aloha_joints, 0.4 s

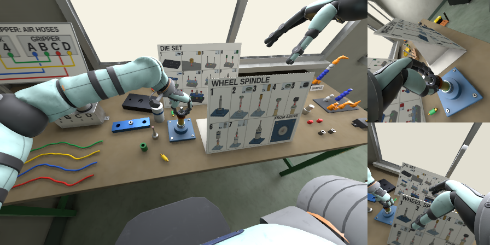R joints 126 119 -76 125 -95 88 -142, 378 -312 386, 12 46 -88, 97 -25 0, 81, tips 13 -10 103, 18 89 104, 3 90 105. L joints 94 27 -70 84 117 -66 0, 470 -115 128, 0 1 -100, 0 100 1, 24, tips 12 -21 104, 20 -58 105, 6 -58 105. Torso joints 225. Base. Head -15 44. Camera 147 -23 492, 59 -19 -79, -26 -96 4
[1.642, 0.477, -1.230, 1.458, 2.044, -1.157, -0.005, 0.30, 0.012, -0.021, 0.104, 0.020, -0.058, 0.105, 0.006, -0.058, 0.105, 2.206, 2.075, -1.334, 2.183, -1.662, 1.541, -2.486, 1.00, 0.013, -0.010, 0.103, 0.018, 0.089, 0.104, 0.003, 0.090, 0.105, 0.225, 0.000, 0.000, 0.000, -0.268, 0.764]

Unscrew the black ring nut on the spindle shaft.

[1.882, 0.506, -1.510, 1.727, 1.476, -1.158, 1.449, 0.12, 0.014, -0.039, 0.099, 0.019, -0.049, 0.103, 0.005, -0.049, 0.102, 2.205, 2.075, -1.334, 2.182, -1.662, 1.541, -2.486, 1.00, 0.013, -0.010, 0.103, 0.018, 0.089, 0.104, 0.003, 0.090, 0.105, 0.225, 0.000, 0.000, 0.000, -0.267, 0.763]
